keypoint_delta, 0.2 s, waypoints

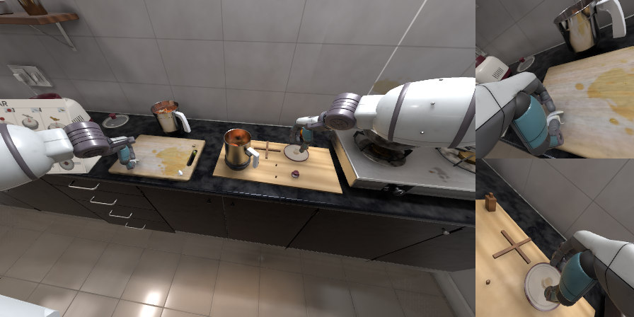R 273 473 532, 0 100 0, -18 0 98, 46, tips 21 25 153, 34 91 154, 9 91 155. L -458 516 463, 0 100 0, 43 0 -90, 9, tips 24 -36 133, 27 -75 135, 8 -55 83. Base. Head 10 47. Camera 547, 0 73 68, 100 0 0

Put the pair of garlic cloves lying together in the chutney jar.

R500500500501500495499500504t500500500i500500500 L500495500496499507504499492t500498499i501504499m500500500 B500500500
